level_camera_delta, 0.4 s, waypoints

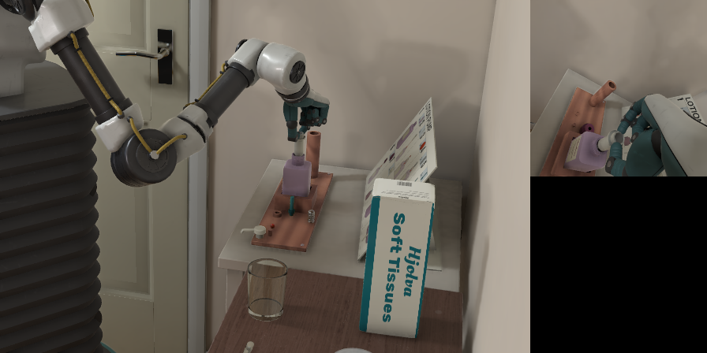R 100 664 1690, 8 100 5, 44 -8 89, 6, tips 18 32 106, 18 60 108, 6 45 62, -10 43 55, -22 42 51. Base. Camera 823, 2 41 91, 100 -4 0

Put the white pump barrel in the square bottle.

R495504498503500492494t500505498i501494497m500500500r500500500l500500501 B500500500
